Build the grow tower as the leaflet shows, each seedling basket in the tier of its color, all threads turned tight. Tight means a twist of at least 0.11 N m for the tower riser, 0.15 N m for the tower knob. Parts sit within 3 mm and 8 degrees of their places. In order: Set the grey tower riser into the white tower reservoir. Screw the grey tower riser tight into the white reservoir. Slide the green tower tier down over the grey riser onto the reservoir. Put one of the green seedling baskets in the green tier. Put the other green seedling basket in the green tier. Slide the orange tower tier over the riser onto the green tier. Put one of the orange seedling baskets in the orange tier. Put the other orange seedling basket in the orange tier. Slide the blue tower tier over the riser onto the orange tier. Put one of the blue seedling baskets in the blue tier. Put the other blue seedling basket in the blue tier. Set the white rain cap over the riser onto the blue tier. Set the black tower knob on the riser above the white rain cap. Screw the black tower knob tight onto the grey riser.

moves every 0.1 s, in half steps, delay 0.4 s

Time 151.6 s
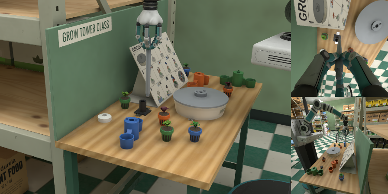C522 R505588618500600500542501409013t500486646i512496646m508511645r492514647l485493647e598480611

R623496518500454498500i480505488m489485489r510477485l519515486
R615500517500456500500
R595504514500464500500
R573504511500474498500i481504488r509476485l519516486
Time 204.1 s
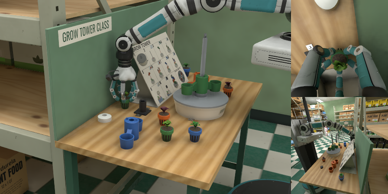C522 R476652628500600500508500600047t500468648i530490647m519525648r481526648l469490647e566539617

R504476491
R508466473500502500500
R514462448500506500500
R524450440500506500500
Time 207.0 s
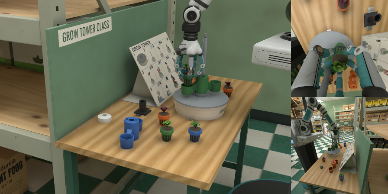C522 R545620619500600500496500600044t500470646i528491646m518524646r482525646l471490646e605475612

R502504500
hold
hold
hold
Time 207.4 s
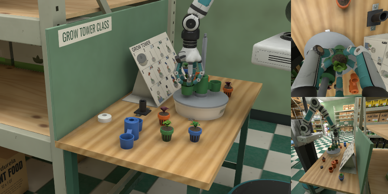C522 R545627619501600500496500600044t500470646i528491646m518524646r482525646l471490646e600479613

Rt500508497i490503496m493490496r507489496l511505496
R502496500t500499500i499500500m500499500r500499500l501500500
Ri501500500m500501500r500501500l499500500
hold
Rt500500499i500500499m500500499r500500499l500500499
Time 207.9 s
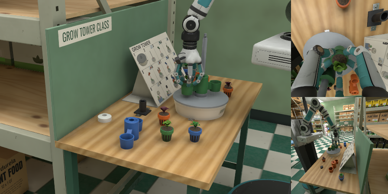C522 R545628619500600500496500600044t500470646i528491646m518524646r482525646l471491646e599479613

R502494500t500499499i501500499m500500499r499500499l499500499
R502476500t500495500i504498500m503504500r497503500l496499500
R502452499t500491500i509497500m506508500r494507500l491497500
R498428491500494502500t500489500i511496501m507509500r494509500l490497500
R493420478500486500500t500491500i509497501m506508500r495507500l491497500
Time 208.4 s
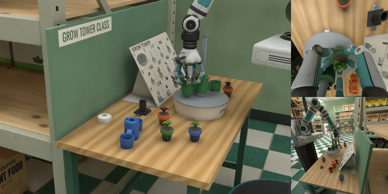C522 R545628619500600500496500600048t500468647i530490646m519526647r481527647l469490647e600479613

R484440455500480500500l495498500
R475470431500476500500i503499500
R467500406500474500500
R462520390500470500500
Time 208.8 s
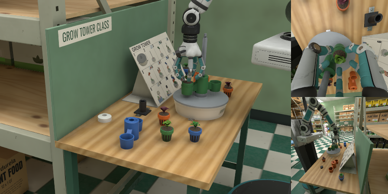C522 R545621619500600500496500600061t500461646i536488646m522531647r477531647l463488646e606475612

R461536386498468500500
R464546389498466500500
R466552391498466500500
R465556393498468501500
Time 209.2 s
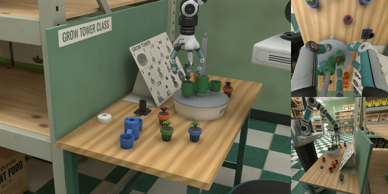C522 R539612605500600500477500597075t500454646i543486647m527537647r473536647l457486646e608473606

R465558395498468501500
R468556400500470502500
R474548418500474502500
R482538438498480501500
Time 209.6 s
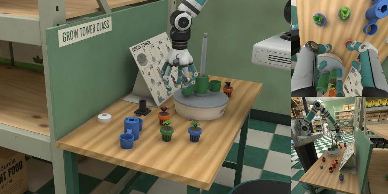C522 R530621580501600500454500589075t500454646i543486647m527537647r473536647l456486646e597482595

R489526460498486501500
R493518476498492501500
R497508487
R499502494500498502500
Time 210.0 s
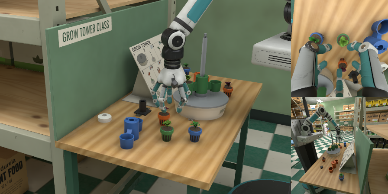C522 R523633560501600501436500577075t500454646i543486647m527537647r473536647l456486646e588495583

hold
hold
hold
hold
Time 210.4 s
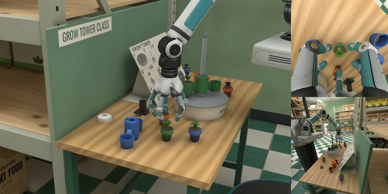C522 R521638553501600500431500572075t500454646i543486647m527537647r473536647l456486646e585500579

hold
R501500502
hold
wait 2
R502514500t500503500i497501500m498497500r502497500l503501500
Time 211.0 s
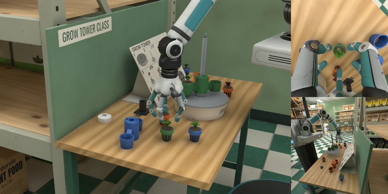C522 R521638553500600500430500572075t500454646i543486647m527537647r473536647l456486646e585500579

R502534500t500505500i495502500m497496500r503496500l504502500
R502548500m497496500l504501500
R502550500i495502499m497496499r503496499l504501499
R502540500t500509497i487504496m492488496r509488496l514504496
R502526500t500501500i499500500m499499500r501499500l501500500
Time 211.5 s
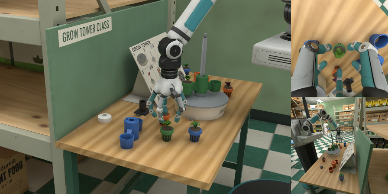C522 R521638553500600500430500572075t500454646i543486647m527537647r473536647l457486646e584501579

R502512500t500498501i503499501m502503501r498503501
R502504500
Rm502503501
hold
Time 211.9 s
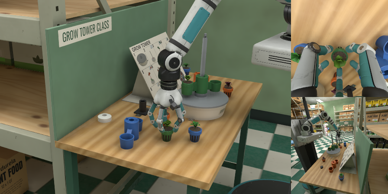C522 R521650553500600500430500572059t500461646i535489645m522530645r479529645l464488645e581507578

hold
Rt500504500i497501500m498497500r502498500l502501500
Rt500505500i496501500m497496500r503496500l504501500
Rt500505500m497496500
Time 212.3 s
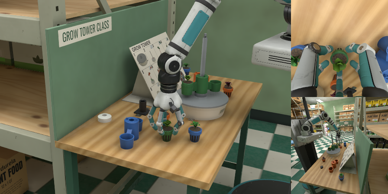C522 R521652553500600500430500572064t500459647i538488646m524533647r477532646l462487646e580509577

Rt500505500i496501500m497496500r503496500l504501500
Rt500505500i496501500m497496500r502496500l504502500
Rt500505500i496501500m497496500r502496500
Rt500505500i496501500m497496500r503496500l504502500
Rt500500499i496501500m500499500r500501500
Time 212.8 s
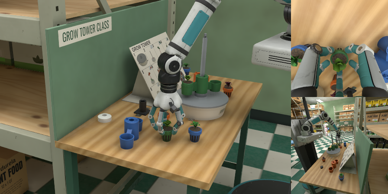C522 R521652553500600500430500572055t500465647i534489646m521529647r479529646l465488646e580509577

Ri500500501r500501500l504501501
Rt500506498i496502499m496494498r504495498l504501499
Rt500512496i487504494m490487494r509487494l512504495
Rt500517494i479507490m486481489r514481490l520506490
R505488503t500518493i478507489m485480488r514481489l521507489
R509466506500498500500
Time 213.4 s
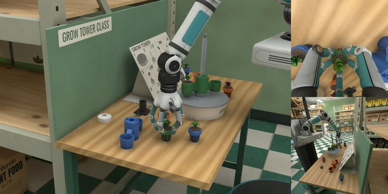C522 R521652553500600500430500572049t500468646i531490647m519526647r481527647l470490647e580509577

R524442520500492500500
R546424540500486500500t500517492l520506490
R565416556500482500500
R574414562500478500500
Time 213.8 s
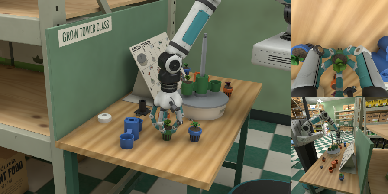C522 R521650553500600500430500571044t500471646i529491646m518525647r482525646l471491646e580508577

R575416565500476498500
R573416566500476498500
R573416566500476498500
R575414567500476498500
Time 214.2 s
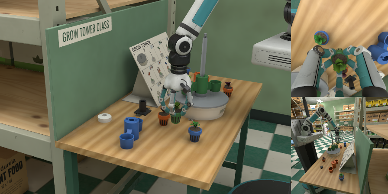C522 R531634562499600500423500563044t500471646i528491646m518525647r482525646l471491646e589493583

R575416565502476499500
R575416565502476499500
R577418565502476499500
R577418567500476498500
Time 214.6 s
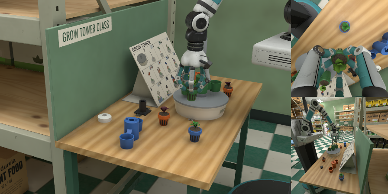C522 R547617576500600499413500549044t500471646i528491646m518525647r482525646l471491646e606476593

R576420571500476498500i480506490r515481489
R572422577500474498500
R564430585502472499500
R554442595502472499500
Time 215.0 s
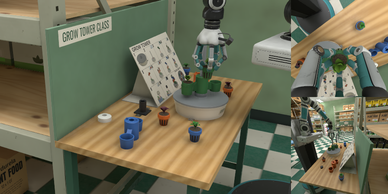C522 R561601588500600500406500535044t500471646i528491646m518525647r482525646l471491646e630464602

R539464597502472499500
R519494593502472499500
R500532580502472499500
R489568563502470499500
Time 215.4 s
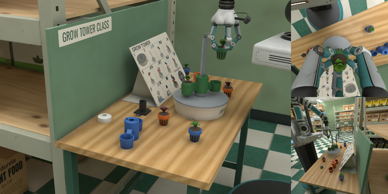C522 R577583607499600499401500513044t500471646i529491646m518525647r482525646l471491646e658461607

R485596546502468499500
R488612532502468500500
R491608522502472500500
R497590514502480500500
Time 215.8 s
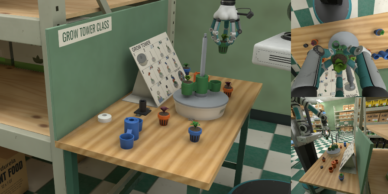C522 R581585625500600499400500493044t500471646i529491646m518525647r482525646l471491646e661461605

R500564508502486500500
R503542505501490502500
R501524504500494502500t500518491r516482488l519507490
R501510502
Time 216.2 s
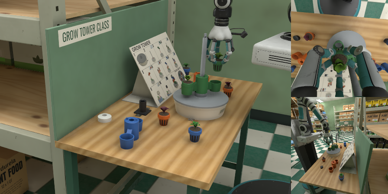C522 R578606630501600500404501473044t500471646i529491646m518525647r482525646l471491646e638462612

R502504500
R502500500
hold
hold
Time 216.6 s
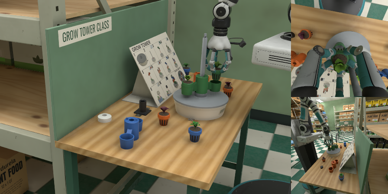C522 R578616632501600500406500466044t500471646i529491646m518525647r482525646l471491646e627465616

R502512500
R502528500
R502538500
R502540500r515481489l519505491
R502534500
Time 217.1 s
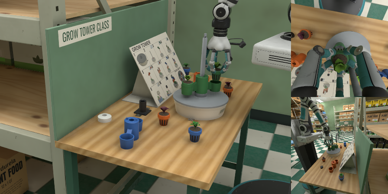C522 R578617632501600500406500466044t500471646i529491646m519525647r482525646l471492646e626466616

R504524501
R504514501
hold
R502500500
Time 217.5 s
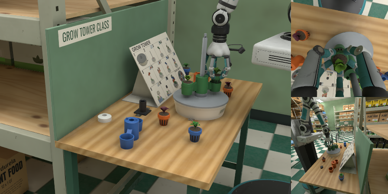C522 R578624632501600500406500466044t500471646i529491646m519525647r482525646l471492646e618469619

hold
hold
Rt500514494i485505493m488485492r512486492l514504494
R502498500t500505498i495502498m496495498r504495498l505502498
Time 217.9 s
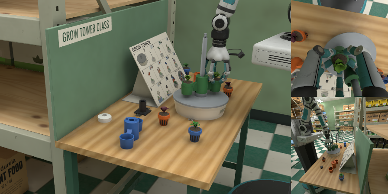C522 R578628632501600500406500466044t500471646i529491646m519525647r482525646l471491646e614471620

Rt500499500i501500500m501500500r500500501l499500500
R502498500r500501500
Rt500499500m500500499
R502494500i500500499m500501500r500500499l499500500
R502476500t500497500i502499500m501502500r498502500l498499500
R503454503500498500500t500493500i507498500m503505500r496505500l493497500
R506430510500492500500t500490500i510497500m505507500r494508500l491496500
R507422522500486500500t500489500i511496500m506509500r493509500l489496500
R511442550500482500500m504506500r495506500
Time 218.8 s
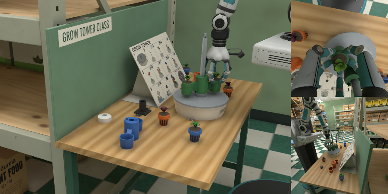C522 R578628632500600500406500466049t500468647i531490646m520527647r481527647l469491646e615471620

R513470577500480500500i504499500l496499500
R511500601500480500500
R510520617500480498500
R504534624502478499500
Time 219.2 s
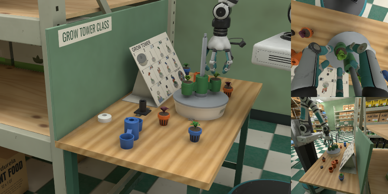C522 R579615634500600500408500460067t500458647i540487646m525533647r476534647l461487646e628465616

R500540625502478500500
R498544623502478500500
R498546621502478500500
R499548619502478500500
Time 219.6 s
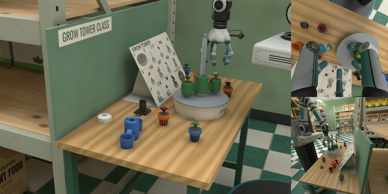C522 R581612651500600499414500449075t500455647i544486646m527537647r473537647l457486646e629466623

R499548619502480500500
R499550617502480500500
R498548613504480501500
R499542594504482501500
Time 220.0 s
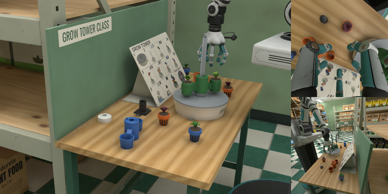C522 R580622680500600499425499434075t500455647i544486646m527537647r473537647l457486646e620474640

R500532572502486500500
R501522548502492500500
R501514529502496500500
R501508515502496500500
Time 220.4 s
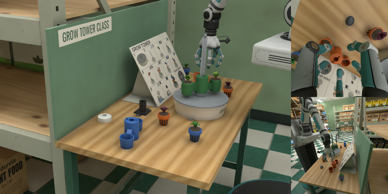C522 R580632705500600499436499423075t500455647i544486646m527537647r473537647l457486646e616487657

R501504506
hold
hold
hold
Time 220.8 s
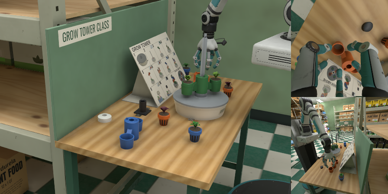C522 R580638716500600499442500419075t500455647i544486646m527537647r473537647l457486646e615494665

hold
hold
R500498498
hold
R500498498
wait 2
R502514499t500502500i499500500m499498500r501498500l501500500
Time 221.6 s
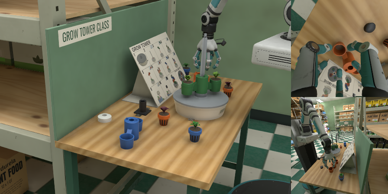C522 R580639717500600500443500418075t500455647i544486646m527537647r473537647l457486646e615495665

R502530499t500505500i496501500m497495500r503496500l504501500
R502546499t500505500
R502552500t500504500i496501500r503496500l504501500
R502552499i497501500m497497499r503497499l503501500
R502542500t500508498i490503498m493491497r507491497l510503498
R502530499t500501500i498500500m500501500r501500500l501500500
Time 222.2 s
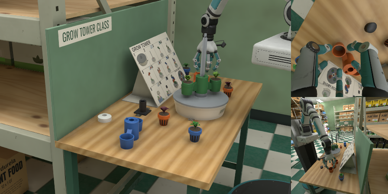C522 R580642717500600500443500418071t500457647i543486646m526535647r474536647l458486646e614497667

R500518498t500498501m502502501r499502501
R500508498t500496501i503499501
hold
hold
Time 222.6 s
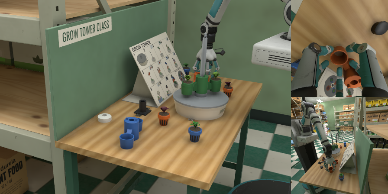C522 R580652717500600500443500418061t500461647i538488646m523531646r477532646l462488646e611505671

Rm500501500
hold
hold
Rt500504500i497501500m497496500r502497500l502501500
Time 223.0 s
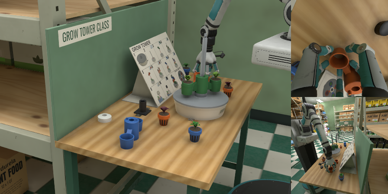C522 R580656717500600500443500418062t500460647i537488646m523531647r477532647l463488646e610507672

Rt500505500i496502500r503496500l504501500
Rt500505500m497495500r503496500
Rt500505500i496501500m497495500r503496500l504501500
Rt500505500i496501500m497495500r503496500l504501500
Rt500505500i496501500m496495500r503496500l504502500
Rt500500499i496501501m499499500r500499500l499500501
Rt500505498i495502498m495494497r504494497l505502498
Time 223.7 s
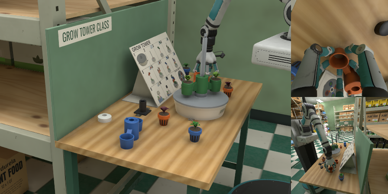C522 R580656717500600500443500418054t500465647i534489646m520528647r480529647l466489646e610506671

Rt500515493i482506491m487483489r512483490l519506491
Rt500525488i471510482m481473481r519473482l531510483
R500488498t500527486i468511480m479471478r521471479l533511480
R500466492500498500500t500526487i469510481
R498438473500490500500t500525487l532511481
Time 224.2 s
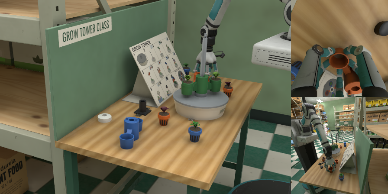C522 R580655717500600500443500418047t500467647i530490647m518525647r481526647l468489647e610506671

R496414448500478500500
R492402430500472500500
R491398424500470500500
R492396422498470500500
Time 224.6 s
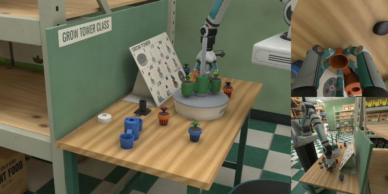C522 R580654717500600500443500418044t500470646i528491645m517524646r482525646l470490645e611504670

R492396422498468500500
R492396422498468500500
R492398422498470500500
R493398422498470500500
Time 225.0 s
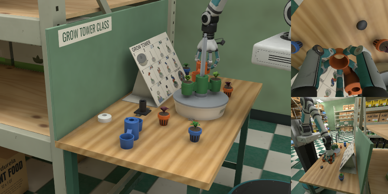C522 R578633703500600501459501409044t500470646i528491645m517524646r483525646l470490645e614487656

R493396424498468500500
R491394424496468499500
R489396424496470499500
R483398424498470500500i470511481m480470478r519470479
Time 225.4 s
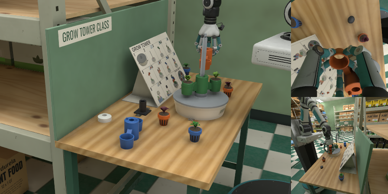C522 R576611687500600502481501402044t500470646i528491645m517524646r483525646l470490645e623472638

R477398425498470500500
R464406424496472499500
R450418423496474499500
R445438428498478500500
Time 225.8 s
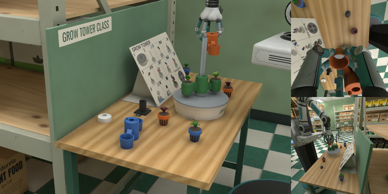C522 R574592672500600501501501400044t500470646i528491645m517524646r483525646l470490645e636463620

R449462439498484500500
R459480456498488501500
R472492471
R486496482498496501500
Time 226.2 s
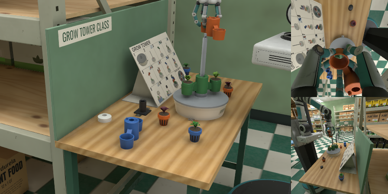C522 R567572656500600501523501403044t500470646i528491645m517524646r482525646l470490645e646461611

R494498490498498500500
hold
hold
hold
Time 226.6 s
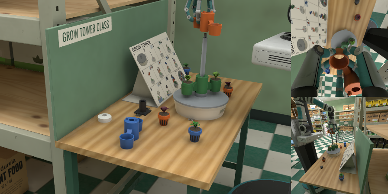C522 R557565644500600501534501406044t500470646i528491645m517524646r482525646l470490645e644461610

Ri470511481l531512481
hold
R503496503
hold
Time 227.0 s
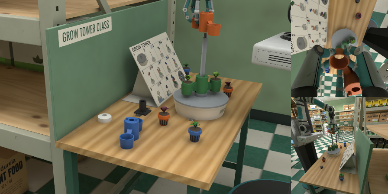C522 R555565642500600501534501406044t500470646i528491645m517524646r482525646l470490645e643461610

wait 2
R506510499
R508520500
R506526499
R502526500i470512481m481470478
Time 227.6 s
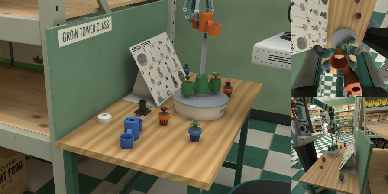C522 R555565642500600501534501406044t500470646i528491645m517524646r482525646l470490645e644461610

R502526500
R504528501
R504536501
R504546501
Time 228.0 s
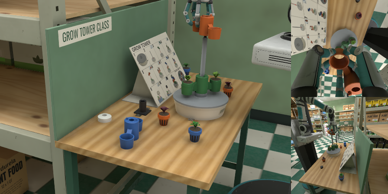C522 R556569642500600501534501406044t500470646i528491645m517524646r482525646l470490645e643462611

R502562500
R502574500
R502580500
R504582501
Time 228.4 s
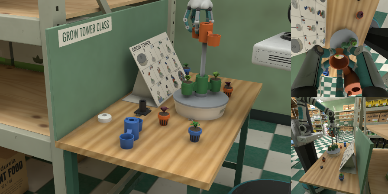C522 R556577642500600501534501406044t500470646i528491645m517524646r482525646l470490645e639462612

R504582501
R504578501
R504566499
R504550499
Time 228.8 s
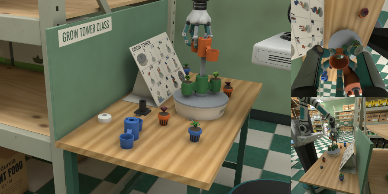C522 R556593642500600501535500406044t500470646i528491645m517524646r482525646l470490645e630464615

R504534501
R502522500
R502510500
hold
